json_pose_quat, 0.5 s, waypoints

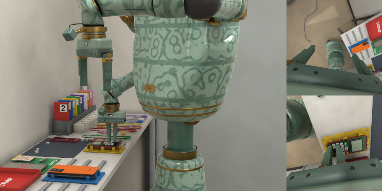R 98 -310 53, 0 0 -100, 67 -74 0, 12. L 442 134 360, 0 0 -100, 0 -100 0, 110. Base. Camera 1001 1070 503, -60 -78 -16, -79 61 0
{"right": {"position": [0.098, -0.310, 0.053], "rotation": [0.001, -0.933, -0.360, -0.003], "gripper": 0.012}, "left": {"position": [0.442, 0.134, 0.360], "rotation": [0.000, -1.000, 0.000, 0.000], "gripper": 0.110}, "base": [0.000, 0.000, 0.000]}

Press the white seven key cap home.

{"right": {"position": [0.098, -0.310, 0.047], "gripper": 0.000}, "left": {"position": [0.441, 0.135, 0.360]}}
